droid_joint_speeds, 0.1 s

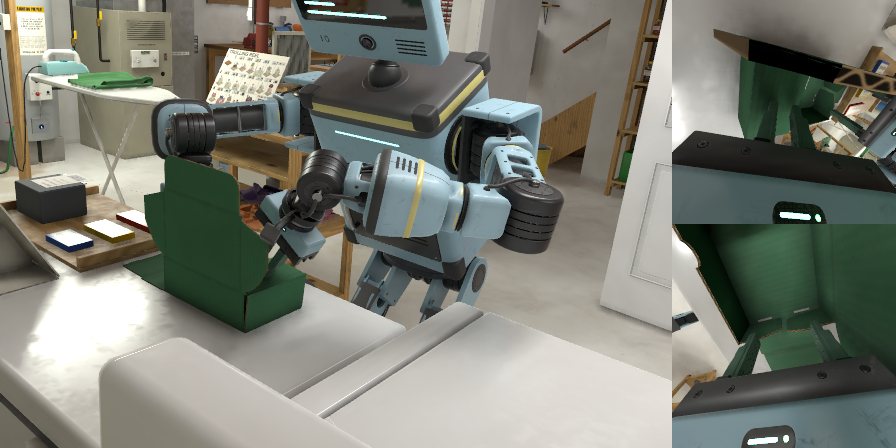R joints 114 24 -79 89 85 -98 -25, 543 -95 77, 1 1 -100, 100 -1 1, 71. L joints 112 40 -80 96 105 -69 55, 538 91 95, 0 -56 -83, 3 -83 56, 18. Torso joints 386. Base. Camera 1234 807 517, -73 -60 -33, -65 76 7

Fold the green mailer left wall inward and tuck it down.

[0.00, 0.01, 0.00, 0.01, 0.00, 0.00, 0.00, 0.35, 0.32, -0.31, -0.24, -0.09, -0.31, -0.46, 0.38, 0.83, 0.000, 0.000, 0.000, 0.00]
